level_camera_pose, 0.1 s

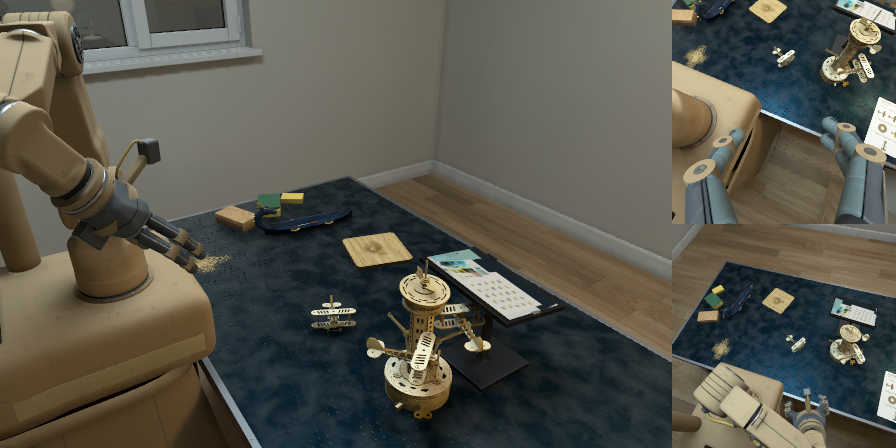R -211 317 552, 35 80 48, 84 -5 -54, 77, tips 0 -47 122, 10 44 123, -10 44 123. Camera 1399, -1 46 89, 100 1 0
R447579388535580548584495446077t500500500i500500500m500500500

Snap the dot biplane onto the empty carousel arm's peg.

R452585395504588548592515464061t500506500i500487500m500487500
